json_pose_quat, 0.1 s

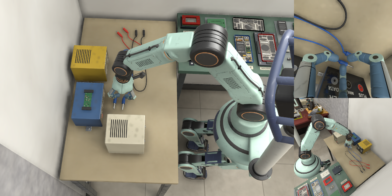R 489 -33 833, 7 4 -100, -8 100 4, 24, tips 0 -20 133, 17 9 132, -17 10 133. Base. Camera 324 506 1995, 4 -42 -91, -99 -15 3
{"arm": {"position": [0.489, -0.033, 0.833], "rotation": [0.035, -0.038, 0.999, 0.019], "gripper": 0.024, "thumb": [0.000, -0.020, 0.133], "index": [0.017, 0.009, 0.132], "middle": [-0.017, 0.010, 0.133]}, "base": [0.000, 0.000, 0.000]}

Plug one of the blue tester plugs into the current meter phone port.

{"arm": {"position": [0.484, -0.033, 0.810], "rotation": [0.035, -0.037, 0.998, 0.020], "thumb": [0.000, -0.020, 0.132], "index": [0.017, 0.010, 0.132], "middle": [-0.017, 0.010, 0.132]}}
